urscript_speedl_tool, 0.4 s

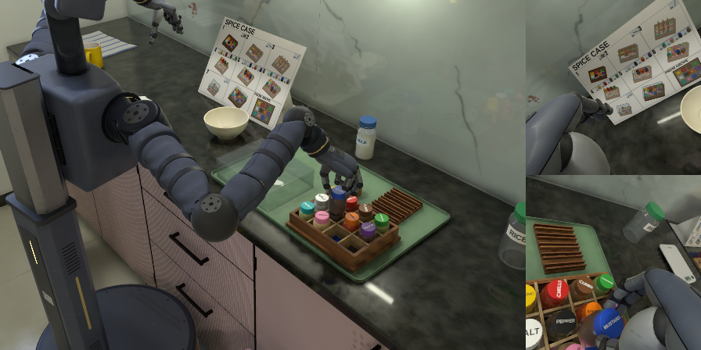R 186 805 1096, 0 100 0, 100 0 -9, 28, tips 15 24 124, 24 67 125, 6 68 125, -10 42 56, -22 41 52. L -302 626 1673, 0 100 0, -64 0 -77, 96, tips 15 12 123, 21 -106 124, 4 -106 125, -13 -107 122, -28 -104 102. Base. Camera 960, 0 57 82, 100 0 0

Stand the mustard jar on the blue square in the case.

speedl(in_tool([-0.085, 0.004, 0.081, 0.00, -0.01, -0.02]), a=5) # right
rq_move(220) # right
set_thumb([0.000, 0.000, 0.000]) # right
set_index([0.000, 0.000, 0.000]) # right
set_middle([0.000, 0.000, 0.000]) # right
set_ring([0.000, 0.000, 0.000]) # right
set_little([0.000, 0.000, 0.000]) # right
speedl(in_tool([0.000, 0.000, 0.000, 0.00, 0.00, 0.00]), a=5) # left
rq_move(0) # left
set_thumb([0.000, 0.000, 0.000]) # left
set_index([0.000, 0.000, 0.000]) # left
set_middle([0.000, 0.000, 0.000]) # left
set_ring([0.000, 0.000, 0.000]) # left
set_little([0.000, 0.000, 0.000]) # left
set_base([0.000, 0.000, 0.000])
